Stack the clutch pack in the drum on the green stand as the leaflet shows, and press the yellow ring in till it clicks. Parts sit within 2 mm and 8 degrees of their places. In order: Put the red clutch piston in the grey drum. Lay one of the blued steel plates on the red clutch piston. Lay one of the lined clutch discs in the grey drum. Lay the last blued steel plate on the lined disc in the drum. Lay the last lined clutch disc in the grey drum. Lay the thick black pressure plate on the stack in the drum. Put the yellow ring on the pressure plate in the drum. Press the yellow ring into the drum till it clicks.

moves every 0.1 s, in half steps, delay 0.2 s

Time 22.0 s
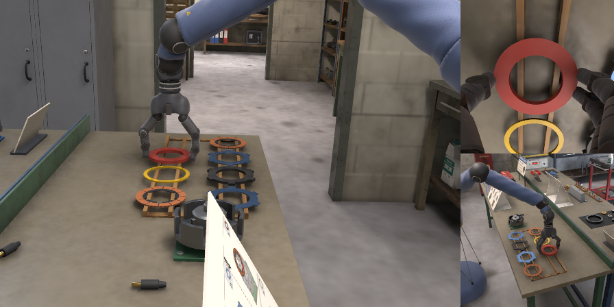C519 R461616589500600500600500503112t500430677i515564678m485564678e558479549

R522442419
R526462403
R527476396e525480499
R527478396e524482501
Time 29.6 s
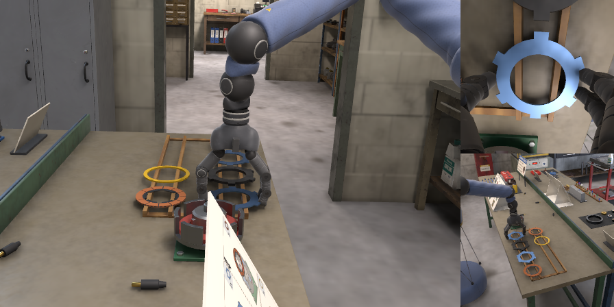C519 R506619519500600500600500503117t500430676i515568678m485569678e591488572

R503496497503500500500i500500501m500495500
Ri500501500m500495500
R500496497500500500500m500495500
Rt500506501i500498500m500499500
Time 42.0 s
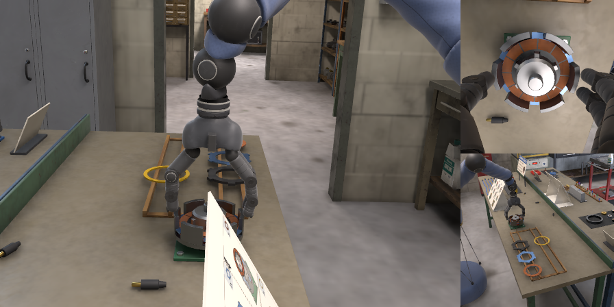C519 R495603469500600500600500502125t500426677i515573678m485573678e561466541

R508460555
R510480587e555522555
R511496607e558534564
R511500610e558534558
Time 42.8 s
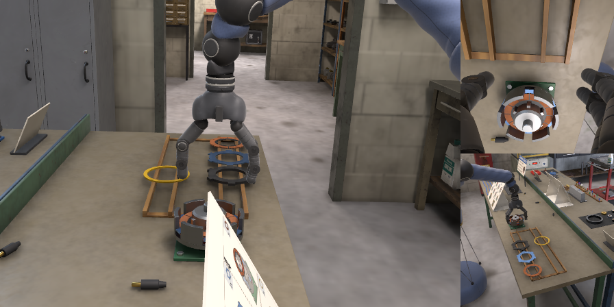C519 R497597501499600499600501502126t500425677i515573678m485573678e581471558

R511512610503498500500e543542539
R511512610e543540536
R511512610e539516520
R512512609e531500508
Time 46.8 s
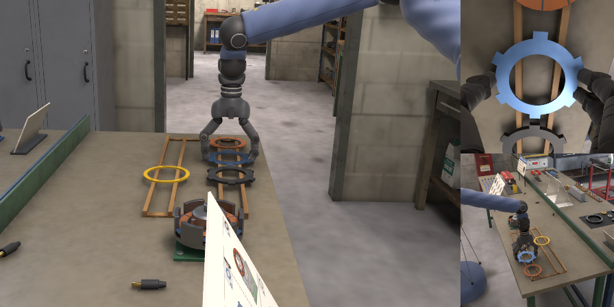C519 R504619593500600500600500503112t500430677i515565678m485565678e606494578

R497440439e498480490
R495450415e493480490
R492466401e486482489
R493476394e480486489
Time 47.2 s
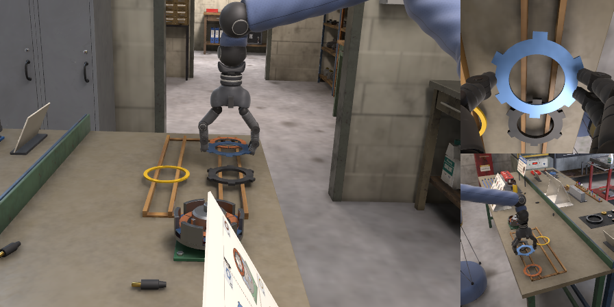C519 R503608584500600501600500503112t500430677i515564678m485564678e608489577

R493478391e477488489
R493478391
R493478391
R493478391499498499500
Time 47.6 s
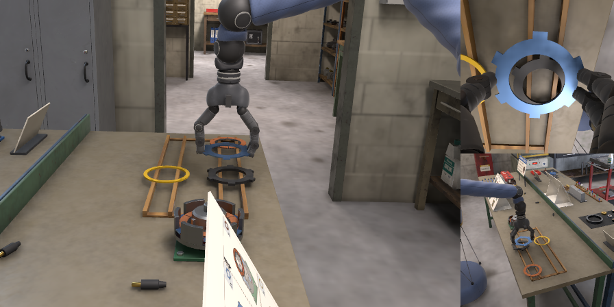C519 R501604562500600501600500503112t500430677i515564678m485564678e606485574

R492478390
R491478391
R491478391
R493476391
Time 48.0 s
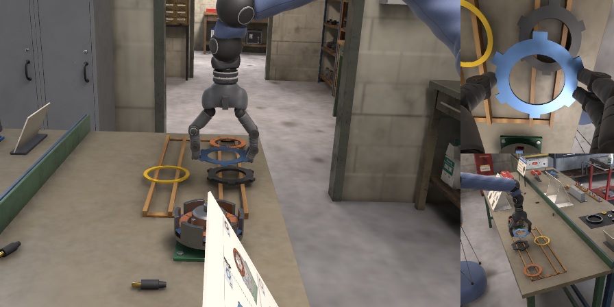C519 R500600540501600502600499503112t500430677i515564678m485564678e599478569

R493476391
R492480390
R492484390
R492486390e453486468
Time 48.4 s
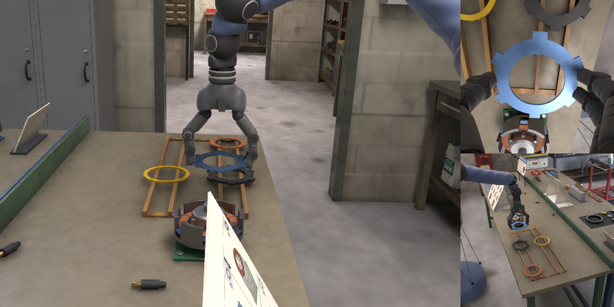C519 R498596515501600502600499503112t500430677i515564678m485564678e588469560

R492488390e450486466
R492494390
R490494388
R492498393497498503500
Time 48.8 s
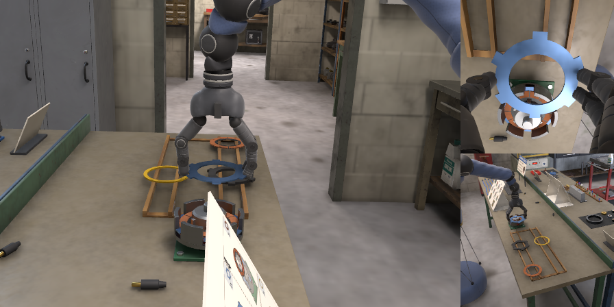C519 R496594495501600502600499504112t500430677i515564678m485564678e580465553

R494502403e447508471
R497516425497500500500e445536494
R498530451e450540500
R498534476e468532502
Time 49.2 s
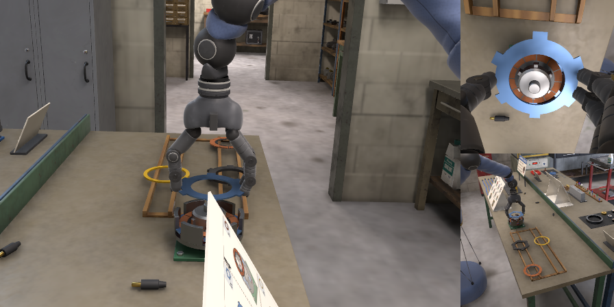C519 R495595474500600501600500504112t500430677i515564678m485564678e568461542

R501528490
R503514497
hold
hold
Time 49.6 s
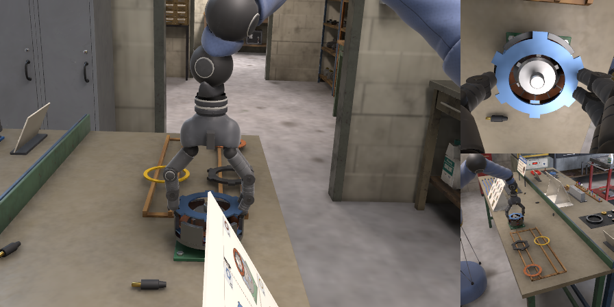C519 R494602469501600501600499504112t500430677i515564678m485564678e560467542

Rt500506500i500495500m500495500
Rt500502500i500498500m500498500
Rt500499500i500501500m500501500
Rt500498500i500502500m500502500
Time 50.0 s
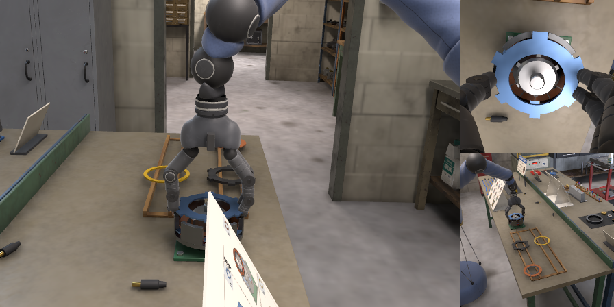C519 R494602469500600500600500504112t500430677i515565678m485564678e560467542

Rt500497500i500504500m500504500
Rt500496500i500507500m500507500
Rt500498500
hold
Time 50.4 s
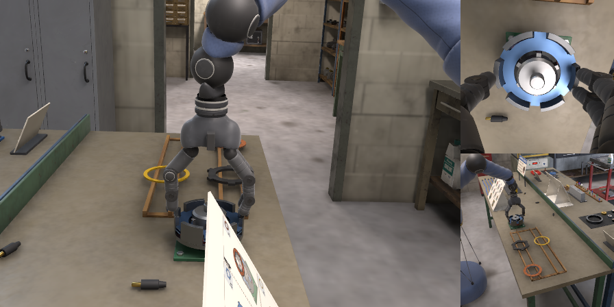C519 R494602469500600500600500504118t500427677i515568678m485567678e560467542

hold
hold
hold
hold
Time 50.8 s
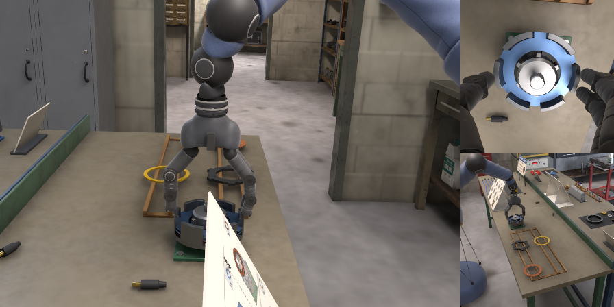C519 R494602469500600500600500504124t500426677i515572678m485572678e560467542

R503478508t500499500i500501500m500502500
R503460525
R507464559i500501500m500501500
R509482589
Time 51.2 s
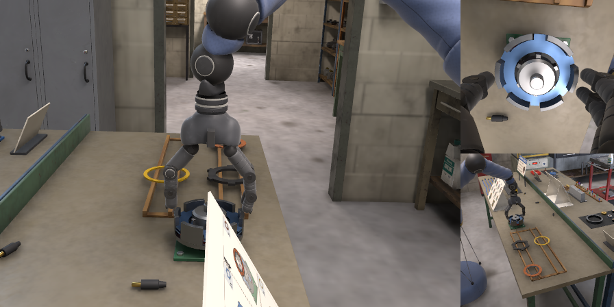C519 R494600471500600500600500504125t500425677i515572678m485573678e561467542

R508494607e559532562
R507498612e558536561
R508502610e555536555
R509502609e555536550
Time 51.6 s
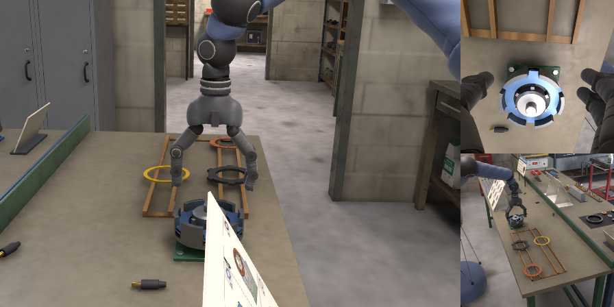C519 R495596490500600499600500504126t500425677i515573678m485573678e574469553

R508504610e552538547
R508506610e548538543
R508508610e545530534
R510508612e543504516
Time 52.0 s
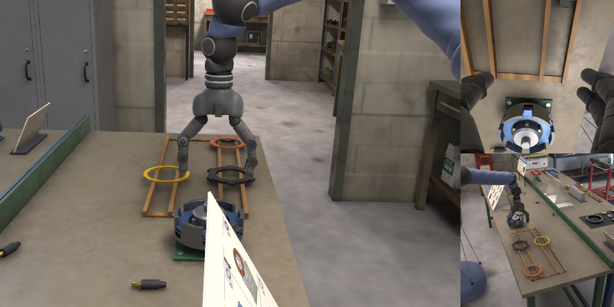C519 R497598514500600499600500504126t500425677i515573678m485573678e586477564

R510508612e538500512
R508504610
R508506613
R508508613
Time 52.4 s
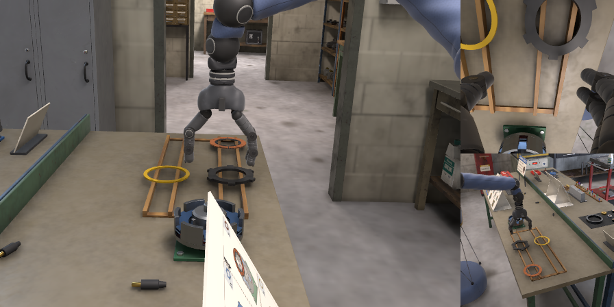C519 R498600537500600499600500504126t500425677i515573678m485573678e596480569

R508508613
R507508612e510492498
R508506610e504484493
R508502610
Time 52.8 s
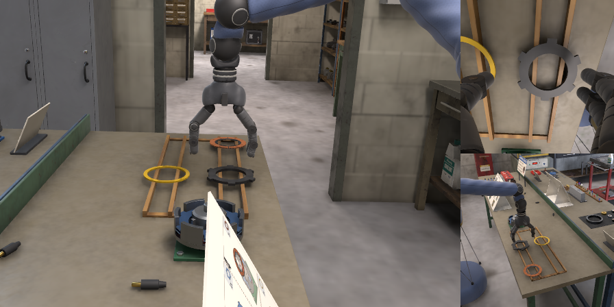C519 R499603561500600499600500504126t500425677i515573678m485573678e603485574

R510506612503502500500
R510508614
R508508613
R508508610
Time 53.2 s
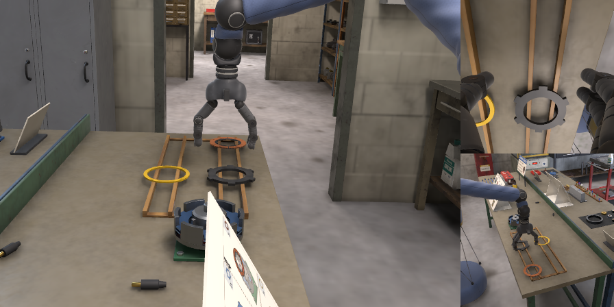C519 R500605585500600499600500503126t500425677i515573678m485573678e605483573

R508506610
R508504610
R509504603
R508506590
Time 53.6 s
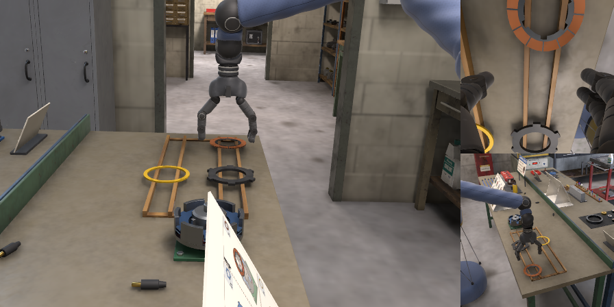C519 R502607612500600499600500503126t500425677i515573678m485573678e601486574

R506502575
R504500556
R505498530
hold
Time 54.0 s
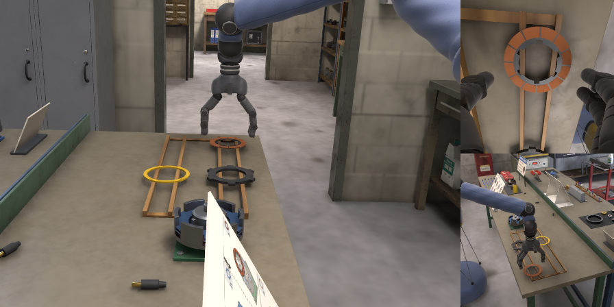C519 R503609628500600499600500503126t500425677i515573678m485573678e596488574

hold
R501494499501500501500
R501498499
R501514499
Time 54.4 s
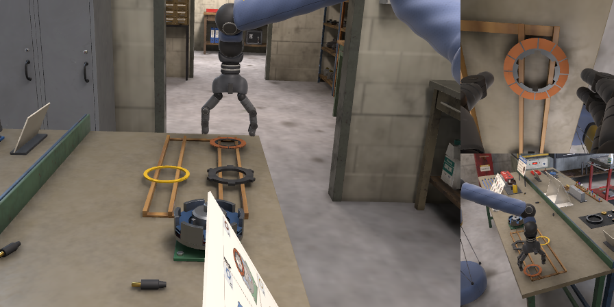C519 R503609630500600500600500503126t500425677i515573678m485573678e595489573

R503528497
R503534497
R501532499501500501500
R500524497e493530510
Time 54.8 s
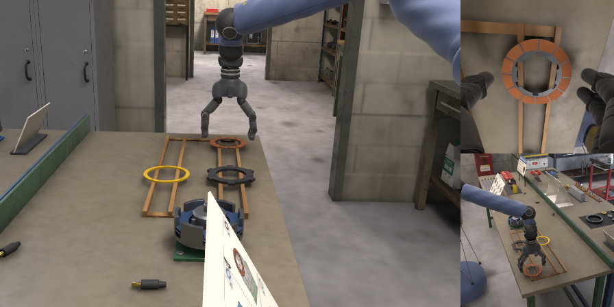C519 R503614630500600500600500503126t500425677i515573678m485573678e595490574

R501514496t500505500i500496500m500497500
R503506497t500506500m500496500
Ri500495500m500496500
Ri500495500m500496500
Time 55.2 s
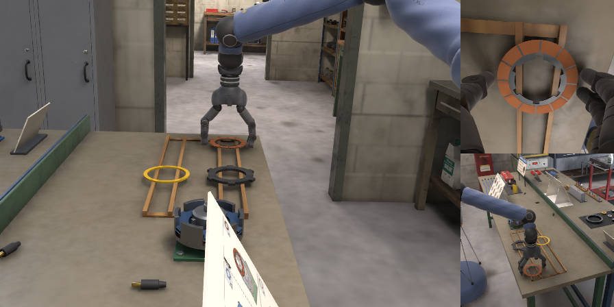C519 R503619630500600501600500503122t500427677i515571678m485572678e595494576

Rt500502500i500495500m500496500
Rt500502500i500495500m500496500
Rt500501500i500495500m500496500
Rt500498500i500501500m500496500
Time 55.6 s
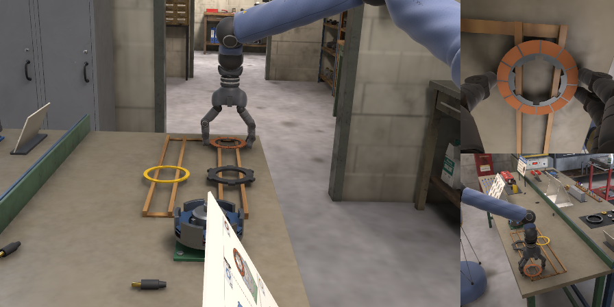C519 R503619630499600501600500503114t500431677i515566678m485567678e595495576

Ri500501500m500495500
Rt500502500i500498500m500499500
Rt500507500i500495500m500498500
Rt500510501i500493501m500496501
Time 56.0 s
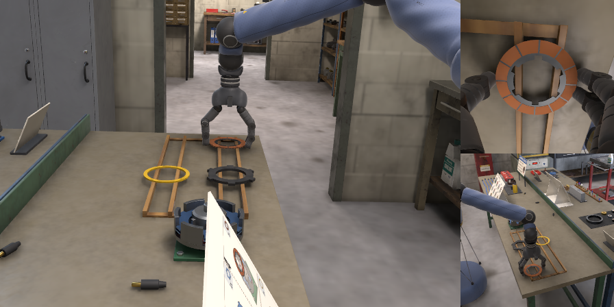C519 R503619630499600501600501503114t500429677i515565678m485564678e595495576

Rm500495501
R501492496t500509501i500493501m500493501
R501478493i500492500
R503460486m500493500
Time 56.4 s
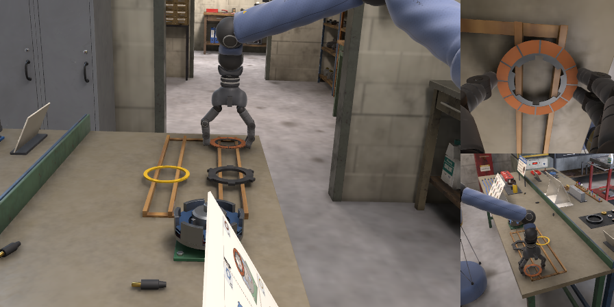C519 R503619630499600501600500503110t500432677i515564678m485564678e595495576

R501446462
R499442435
R495454412
R498470398
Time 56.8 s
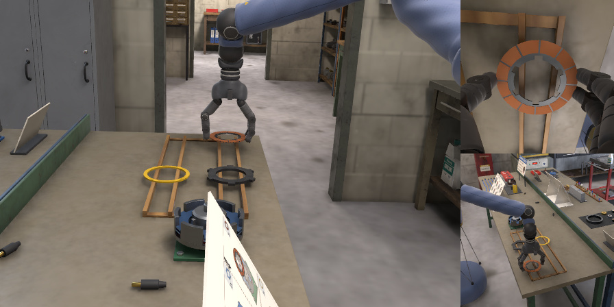C519 R502611625499600501600501503110t500431677i515563678m485564678e597491575

R496482391
R495484390e510498501
R495484390
R496484388
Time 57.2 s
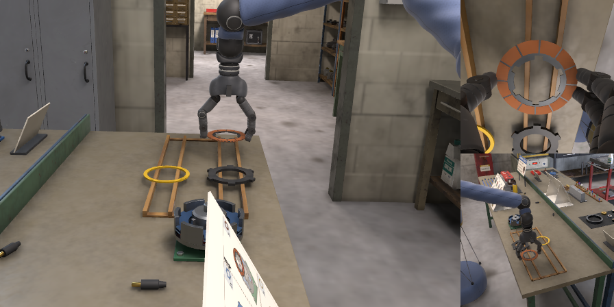C519 R501606604499600502600501503110t500431677i515563678m485564678e603485574

R495484390
R496484388
R495482390497502500500
R496482391
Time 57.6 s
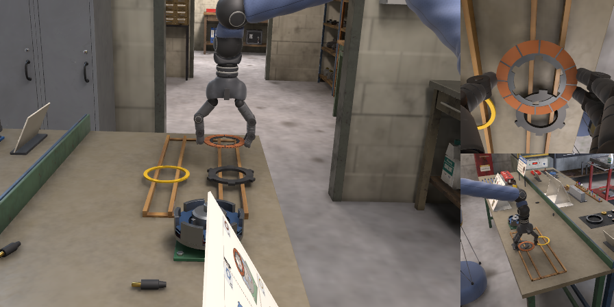C519 R500603581499600502600501503110t500431677i515563678m485564678e606483573

R496484391
R495484390
R495484390
R495482390
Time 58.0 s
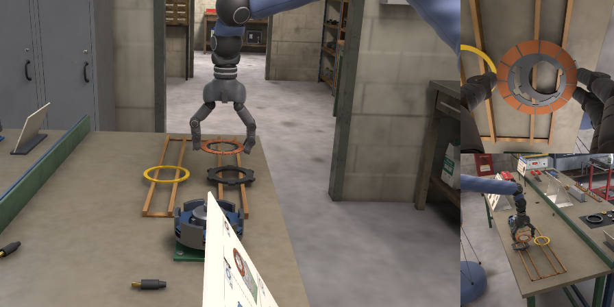C519 R499600558499600502600501502110t500431677i515563678m485564678e604479571

R495482390
R493482388
R493482388e460486478
R495482390
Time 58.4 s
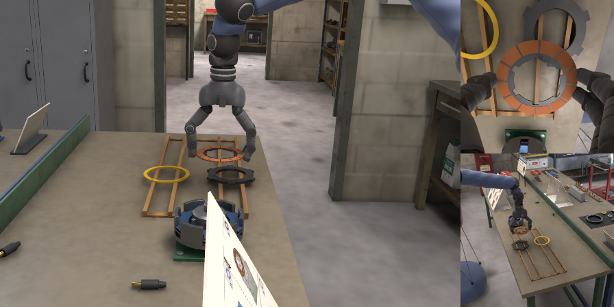C519 R498598536499600502600501502110t500431677i515563678m485564678e598474566

R495484390
R495486390
R493490388
R493492388
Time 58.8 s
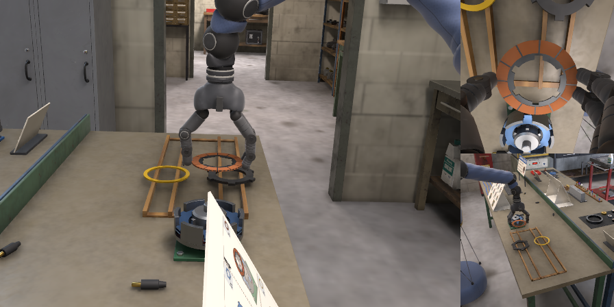C519 R497595513500600502600500502110t500431677i515563678m485564678e589468559

R495494387
R495494390
R495498393e444498463
R494502400e439526483
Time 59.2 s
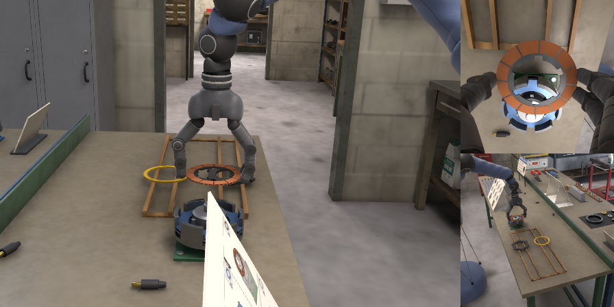C519 R496594489500600502600500502110t500431677i515563678m485564678e578462549

R496516424e445536494
R499530449
R501534473
R500526489
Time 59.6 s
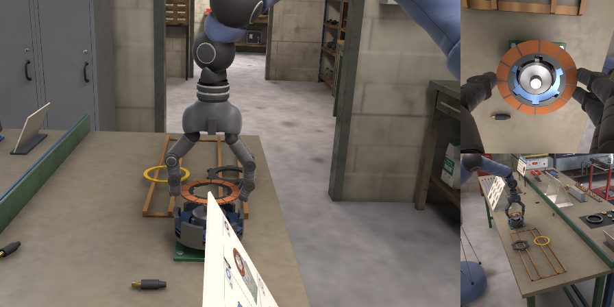C519 R494597472500600501600500502110t500431677i515563678m485564678e565463542

R500514497
R501502499
hold
hold
